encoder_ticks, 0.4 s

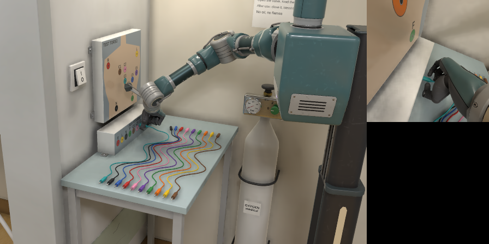R joints 71 57 -104 82 -137 79 -25, 552 -450 31, 32 -9 -94, -25 -97 1, 10, tips 15 29 106, 18 63 108, 7 44 66, -10 42 57, -22 40 52. Torso joints 749. Base. Camera 223 1074 656, 11 -93 -36, -99 -13 4
2857,2692,863,2980,493,2945,1758,10,15,29,106,18,63,108,7,44,66,-10,42,57,-22,40,52,749,0,0,2048

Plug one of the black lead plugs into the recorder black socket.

2860,2696,863,2990,493,2951,1759,10,17,28,106,18,64,107,7,43,73,-10,40,66,-21,39,57,749,0,0,2048
